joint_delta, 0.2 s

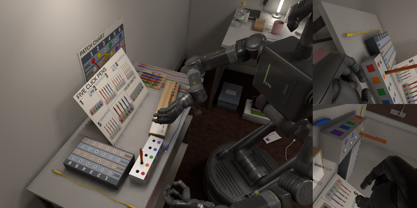R joints 57 34 -63 111 -2 -67 -9, 608 -137 906, 76 -51 -39, 56 83 1, 4, tips 15 33 124, 15 61 125, 7 44 74, -10 41 65, -21 39 59. L joints 48 26 -27 54 110 -52 26, 659 151 842, -1 -100 -2, -93 0 36, 4, tips 17 -33 107, 18 -61 108, 6 -43 75, -10 -40 66, -21 -39 60. Torso joints 228. Base. Camera 872 529 1695, -27 -66 -70, -93 37 0

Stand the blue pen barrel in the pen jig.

R476616552577621527522499t500500500i500500500m500500500r500500500l501500499 L500499500497500500498501t500500500i499500500m500499500r500500500l501500500 T501 B500500500
